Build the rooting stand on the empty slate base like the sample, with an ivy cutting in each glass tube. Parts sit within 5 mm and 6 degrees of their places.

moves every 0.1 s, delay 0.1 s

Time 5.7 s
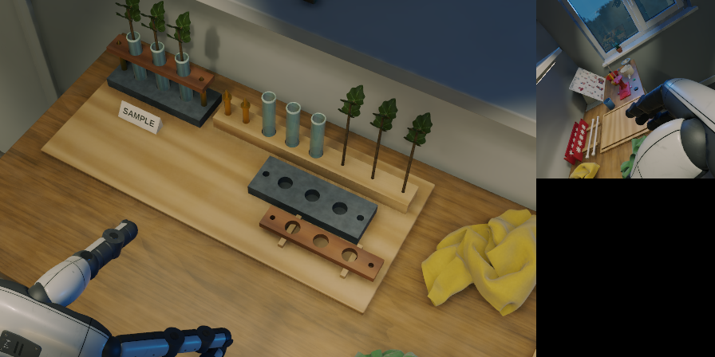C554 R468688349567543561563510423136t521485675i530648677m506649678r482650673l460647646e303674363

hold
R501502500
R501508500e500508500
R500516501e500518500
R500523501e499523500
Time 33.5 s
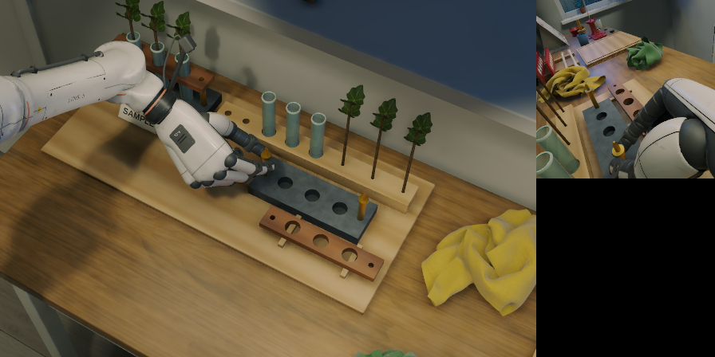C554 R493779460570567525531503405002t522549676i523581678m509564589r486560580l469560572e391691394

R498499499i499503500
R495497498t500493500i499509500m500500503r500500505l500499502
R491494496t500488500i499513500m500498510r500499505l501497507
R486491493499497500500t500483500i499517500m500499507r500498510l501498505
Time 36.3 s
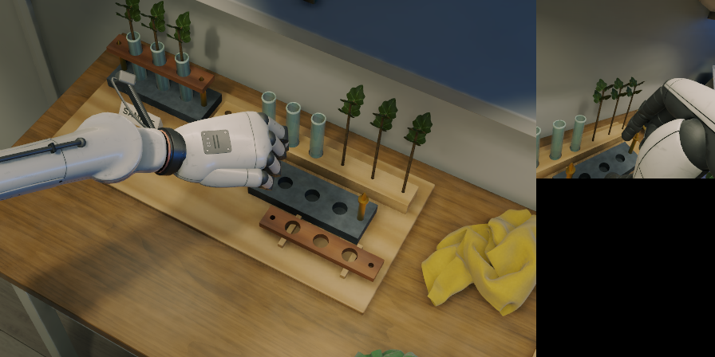C554 R491748439524589538595470511031t521530676i521604678m509561605r486558594l470556585e367672347

R505498496496492500500
R505498495496492500500
R505498495496492499500
R506498495496492499500
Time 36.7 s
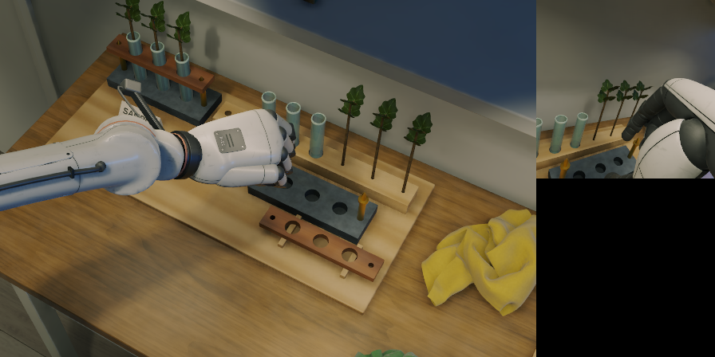C554 R494747437520592535593471524031t521530676i521604678m509561605r486558594l470556585e368672348

R506498496496492500500
R506498495496491500500
R508500494495489500500
R510501493494486500500
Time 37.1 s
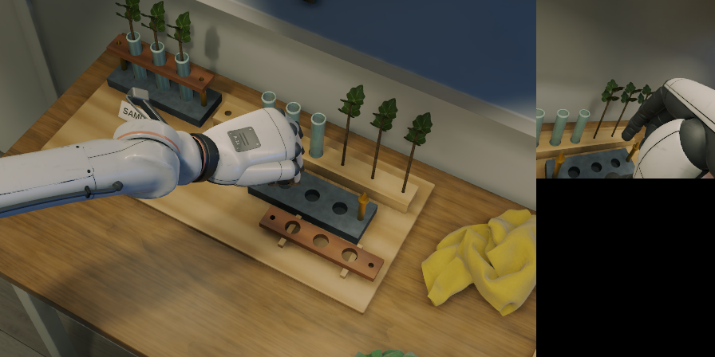C554 R497747435515594530587473540031t521530676i521604678m509561605r486558594l470556585e372672350

R512502493493485499500
R512503493493484499500
R512506493493484499500
R513508492493484499500
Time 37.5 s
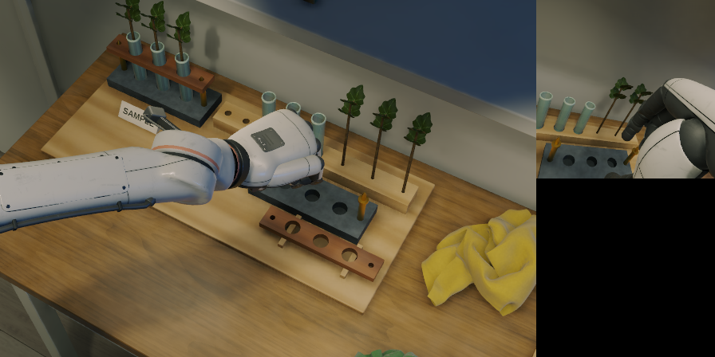C554 R502748432510597524577478560031t521530676i521604678m509561605r486558594l470556585e381673353

R513511492492484500500
R513514493492485500500
R513518493493486500500
R514521492494486500500
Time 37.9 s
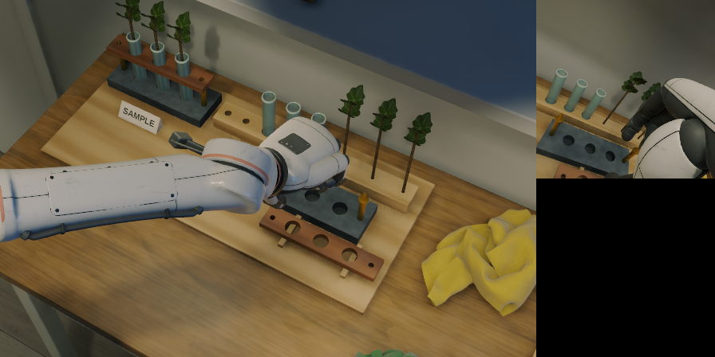C554 R507754428506599514560486579031t521530676i521604678m509561605r486558594l470556585e394677356

R515526492496491500500
R514532492
R511533493500499499500
R509530494500500499500
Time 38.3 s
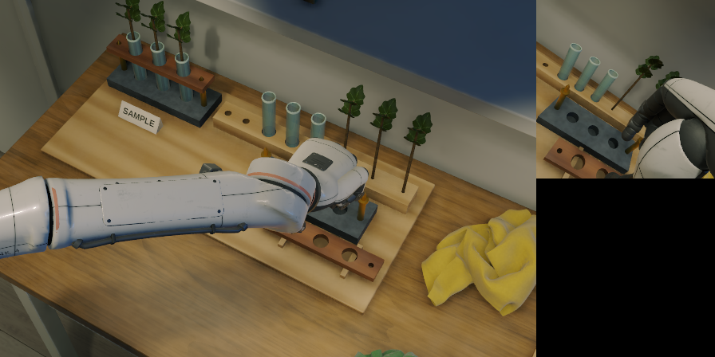C554 R514767424504600509550490586031t521530676i521604678m509561605r486558594l470556585e404682358

R505522497
R502514499
R500507500
hold
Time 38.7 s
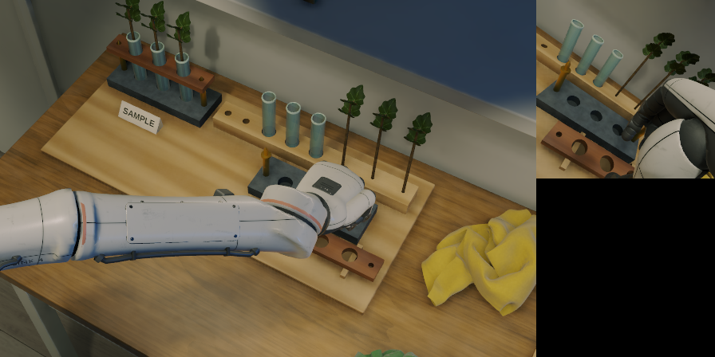C554 R516776423504600509550490586031t521530676i521604678m509561605r486558594l470556585e407683358

hold
R498498500
hold
hold
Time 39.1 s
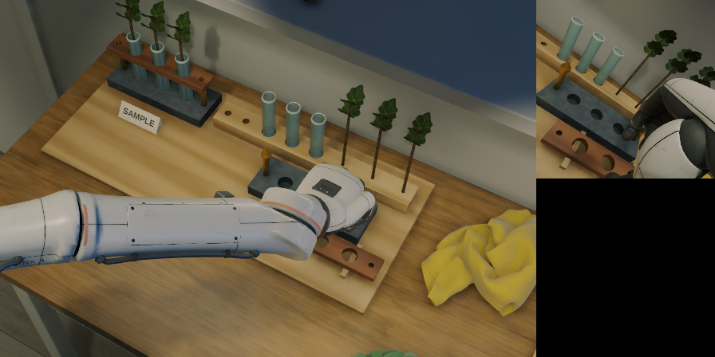C554 R516776423505599509550490586031t521530676i521604678m509561605r486558594l470556585e407683358

R497498501
hold
hold
hold
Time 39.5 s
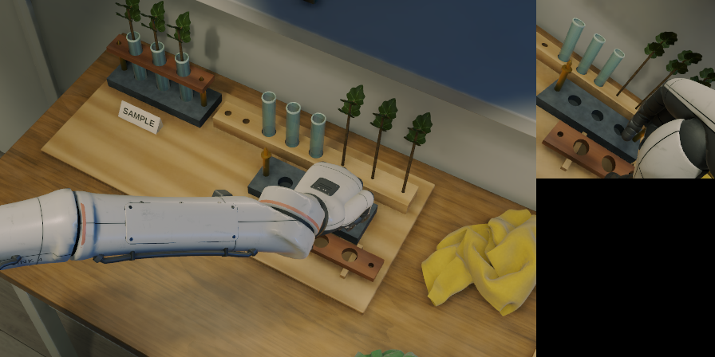C554 R516776424505599509550490586031t521530676i521604678m509561605r486558594l470556585e406683358

R500505499
R500510498499500499500
R500516497
R500519498
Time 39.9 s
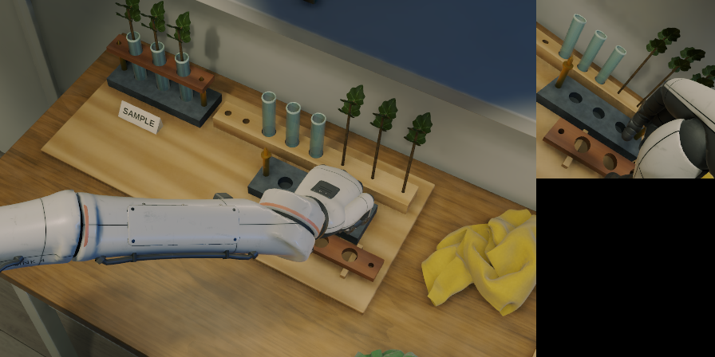C554 R516780423505600508550490586031t521530676i521604678m509561605r486558594l470556585e408684359

R500519498
R499515499
R498508499
R498504499
